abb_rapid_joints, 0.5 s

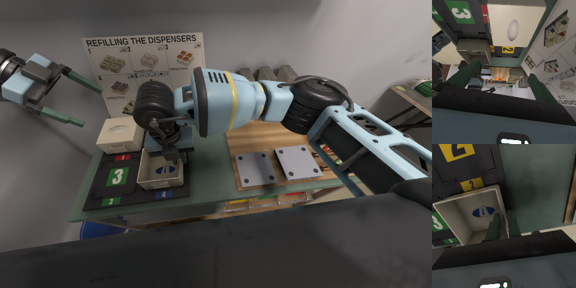R joints 110 2 -86 95 -97 94 93, 413 72 911, 1 -1 -100, 0 -100 1, 16. L joints 120 60 -84 85 127 -82 104, 543 292 1042, 0 -64 -77, 98 -14 12, 110. Torso joints 407. Base. Head -8 55. Camera 185 -10 1302, 57 -8 -82, -14 -99 0
T_ROB_R: MoveAbsJ [109.8,2.1,-86.2,94.9,-96.8,94.4,92.6], vmax, fine, tool0;
T_ROB_R: g_MoveTo 15.7;
T_ROB_L: MoveAbsJ [119.9,60.0,-84.0,84.7,126.7,-81.6,104.3], vmax, fine, tool0;
T_ROB_L: g_MoveTo 110.0;
Set_torso [407.0];
Set_base [0.0,0.0,0.0];
Set_head [-7.9,54.9];

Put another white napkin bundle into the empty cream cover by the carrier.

T_ROB_R: MoveAbsJ [115.1,8.9,-84.5,99.0,-97.5,95.6,89.6], vmax, fine, tool0;
T_ROB_R: g_MoveTo 55.7;
T_ROB_L: MoveAbsJ [119.7,59.9,-84.1,84.6,126.7,-81.5,104.2], vmax, fine, tool0;
Set_torso [408.1];
